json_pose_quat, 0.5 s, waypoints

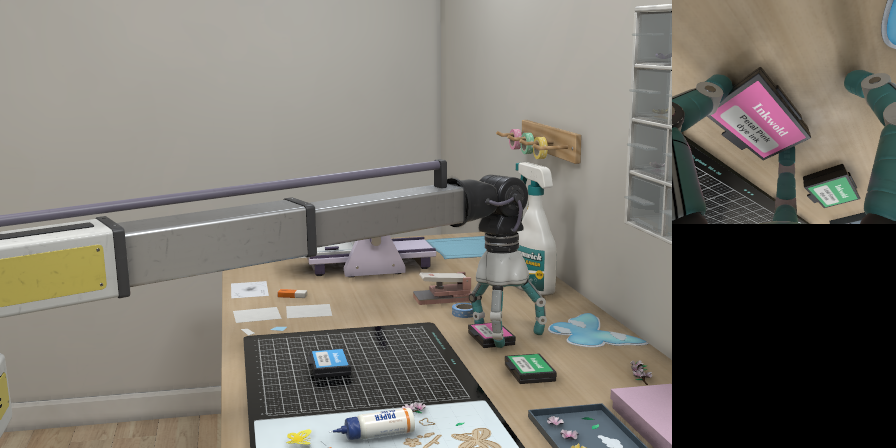R 402 -905 16, -5 -2 -100, -87 -49 5, 95, tips 0 -57 147, 55 32 147, -38 26 148. Camera -968 -438 548, 97 -12 -22, -13 -99 -3
{"arm": {"position": [0.402, -0.905, 0.016], "rotation": [0.019, 0.863, -0.504, -0.015], "gripper": 0.095, "thumb": [0.000, -0.057, 0.147], "index": [0.055, 0.032, 0.147], "middle": [-0.038, 0.026, 0.148]}}

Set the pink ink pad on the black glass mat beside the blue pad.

{"arm": {"position": [0.399, -0.908, 0.036], "rotation": [0.026, 0.863, -0.504, -0.021], "gripper": 0.080, "thumb": [0.000, -0.041, 0.147], "index": [0.056, 0.032, 0.147], "middle": [-0.034, 0.014, 0.147]}}
